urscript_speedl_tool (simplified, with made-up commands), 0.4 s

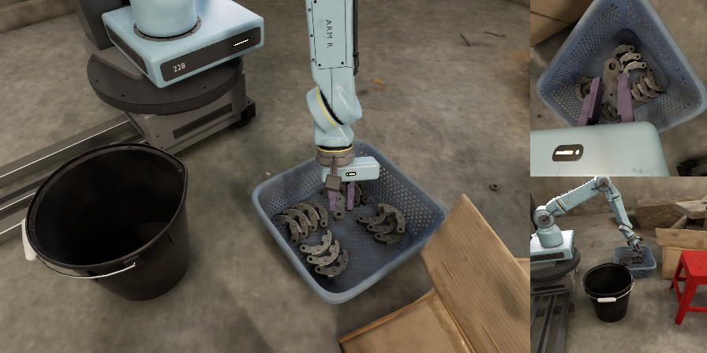R 137 521 360, 9 88 -47, -100 8 -4, 22. Camera 743, 0 77 64, 100 0 0

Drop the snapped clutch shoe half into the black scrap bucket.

speedl(in_tool([0.070, 0.183, -0.127, -0.07, -0.01, 0.04]), a=5)
rq_move(255)
